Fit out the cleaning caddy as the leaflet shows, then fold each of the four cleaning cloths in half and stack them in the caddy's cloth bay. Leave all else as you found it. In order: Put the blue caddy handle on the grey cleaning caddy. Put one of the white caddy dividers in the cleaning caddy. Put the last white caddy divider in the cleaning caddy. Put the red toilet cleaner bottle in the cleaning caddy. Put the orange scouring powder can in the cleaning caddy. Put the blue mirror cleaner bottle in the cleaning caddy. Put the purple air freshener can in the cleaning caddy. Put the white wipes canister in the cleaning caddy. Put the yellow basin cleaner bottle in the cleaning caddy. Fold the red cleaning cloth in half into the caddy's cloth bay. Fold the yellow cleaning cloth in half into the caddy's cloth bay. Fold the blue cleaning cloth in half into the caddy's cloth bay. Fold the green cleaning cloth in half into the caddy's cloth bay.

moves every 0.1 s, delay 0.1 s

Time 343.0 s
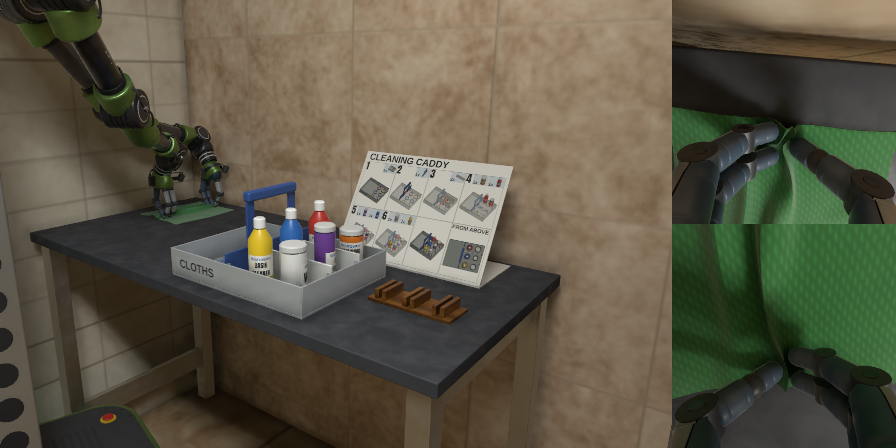C516 R355621708501600499579499438005t500490643i512512645m488513645e363528619 L387621748499600501579502438007t500513644i512487646m488489646e328533693

Rt500507497i500493498m500491498 Lt500489496i500508497m500508497
Rt500507497
Ri500496498 Li500507498m500507497
Rt500504499i500496499m500492498 Lm500507498
Lt500494497
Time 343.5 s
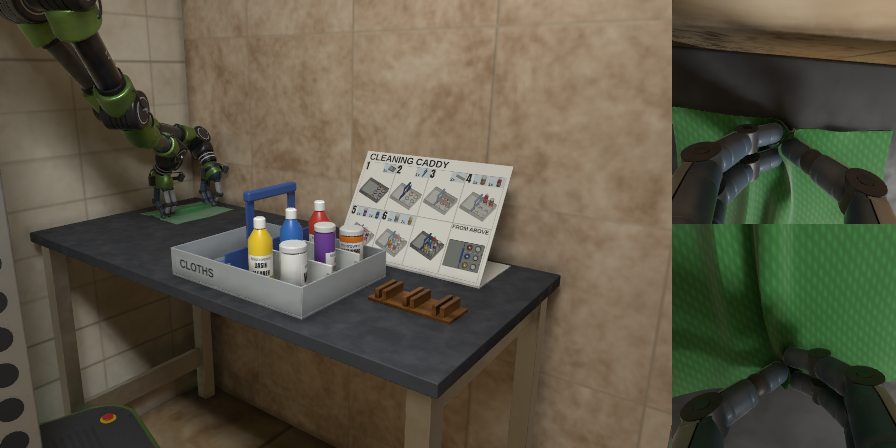C516 R356621708501600499579499438000t500494642i512508644m488511645e363529619 L387621748498600501579502438000t500507643i512491644m488492645e328533693

R499500499 L500501498
Rt500505498i500495498m500492497 L500502498
R499501499m500491497
hold
Ri500495498
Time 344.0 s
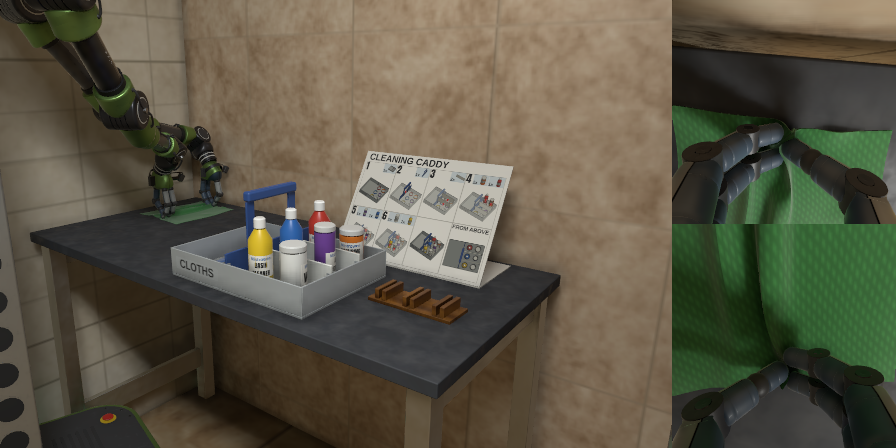C516 R355621708501600499579499438000t500495642i512508645m488508645e363529619 L387621748498600501579502438000t500507643i512491644m488493645e328533693

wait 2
R500498498 L500499498
R500495498 L500496498
R500490498 L500491498500500499500
R500486498 L500486498
R500483498501500501500i500495498 L499483498500500499500
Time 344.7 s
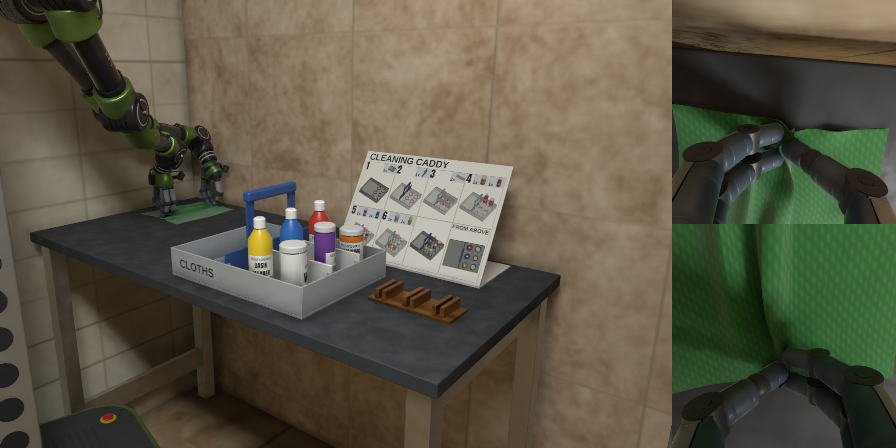C516 R355619708501600499579499438000t500495642i512508645m488507645e363531616 L387619748499600501579501438000t500507643i512491645m488494645e327534691

R500483498 L499482497499500499500
R500485498 L499485498
R500489498 L500488499
R500493499 L500493499
hold
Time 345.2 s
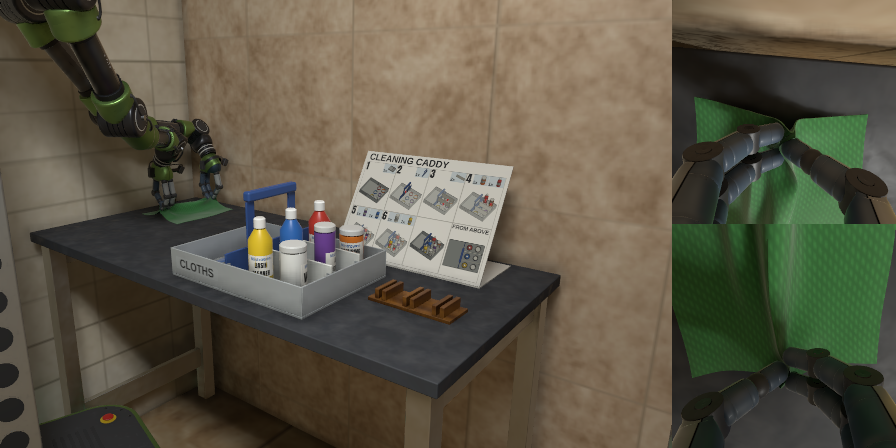C516 R355613708500600500579500438000t500495642i512508645m488507645e363533614 L387614748500600500579500438000t500507643i512491645m488494645e325535690

hold
hold
R500498498
R500494499e501493503 L499494499e501494502
R500487499e501485503 L499487499e501486502
R500477499e500478502 L500477499e501478502
